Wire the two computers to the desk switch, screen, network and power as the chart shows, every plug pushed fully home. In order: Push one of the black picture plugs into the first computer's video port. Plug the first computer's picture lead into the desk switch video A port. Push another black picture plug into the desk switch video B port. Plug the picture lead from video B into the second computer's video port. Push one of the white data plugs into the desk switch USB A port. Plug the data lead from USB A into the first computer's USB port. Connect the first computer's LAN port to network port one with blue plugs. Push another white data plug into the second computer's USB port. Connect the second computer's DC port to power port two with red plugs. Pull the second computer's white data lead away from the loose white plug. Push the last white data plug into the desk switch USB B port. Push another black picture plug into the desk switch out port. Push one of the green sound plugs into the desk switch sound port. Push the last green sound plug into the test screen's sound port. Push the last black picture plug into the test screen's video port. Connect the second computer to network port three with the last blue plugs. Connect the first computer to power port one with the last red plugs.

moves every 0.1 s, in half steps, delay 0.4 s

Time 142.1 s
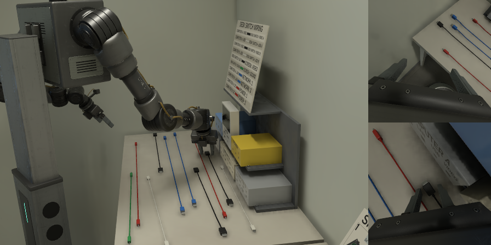C517 R519671681511591541596500473039e475600596 L399642721548579538562500422110e296587694

hold
hold
R494482499500502500500
R489464495500508500500
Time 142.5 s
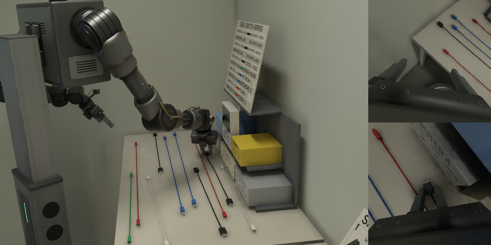C517 R519671681511591541596500473019e475600596 L399642721548579538562500422110e296587694

R486458487500520500500
R486466480500532500500
R487474477500538500500
R490478478500542500500
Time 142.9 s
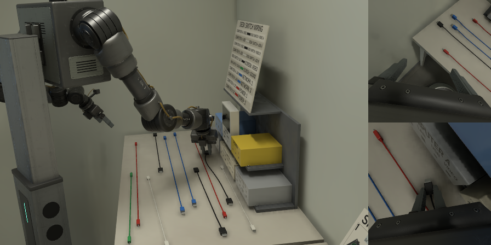C517 R519669681512591541596500472018e474601595 L399642721548579538562500422110e296587694

R490482478500542500500
R491484477500542500500
R490484478500542500500
R491484480500542500500
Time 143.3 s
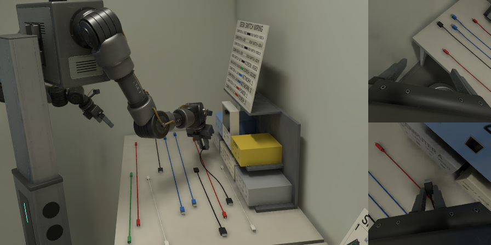C517 R516662677520591537588500452018e468605591 L399642721548579538562500422110e296587694

R491484484499542498500
R493486490499542498500
R494488502500542500500
R494492512500542500500
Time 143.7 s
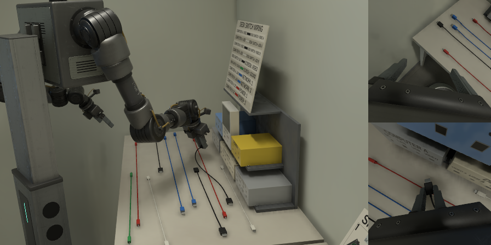C517 R514659672530591530570501429018e465607586 L399642721548579538562500422110e296587694

R495496528500542500500
R497498538498542501500
R507506546498540501500
R516514547500538500500
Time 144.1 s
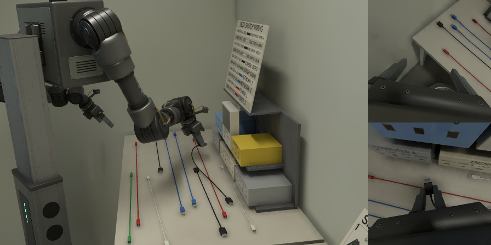C517 R513656671537590520547500412018e468606586 L399642721548579538562500422110e296587694

R531526534500526500500
R544532518500512500500
R548530506
R541520503502500499500
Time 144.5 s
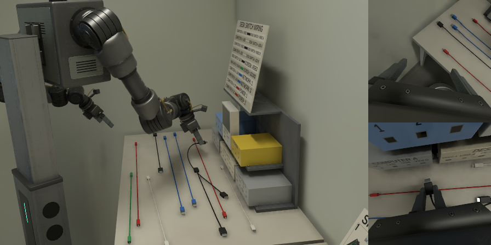C517 R514657679541591508521500402018e471601598 L399642721548579538562500422110e296587694

R527510503
hold
hold
hold
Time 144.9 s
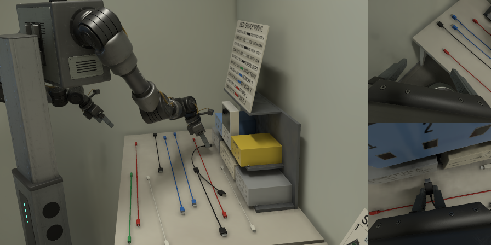C517 R521662682542591504512499401018e470595610 L399642721548579538562500422110e296587694

R501500497
hold
hold
R502500499
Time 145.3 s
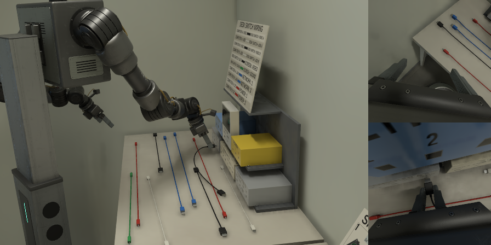C517 R524663683542590505512500401018e471594612 L399642721548579538562500422110e296587694

hold
R502500499
hold
hold
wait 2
